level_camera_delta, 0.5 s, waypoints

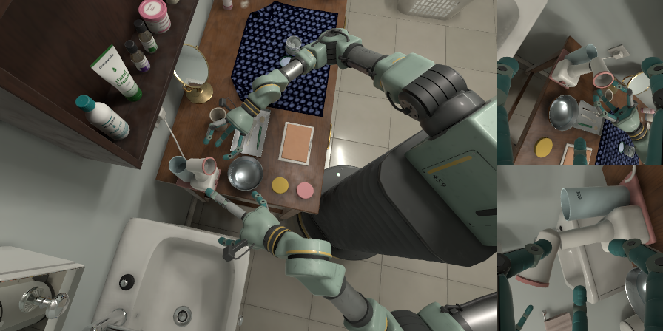R -113 754 283, -67 40 -63, 61 77 -16, 73, tips 0 -45 146, 39 22 147, -39 22 147. L -53 616 63, -64 63 43, -50 -77 39, 142, tips 0 82 147, 71 -41 147, -71 -41 147. Camera 932, -1 96 28, 100 1 0

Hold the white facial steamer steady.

R489511503499494509500t500500500i500500500m500500500 L485504510504498506500
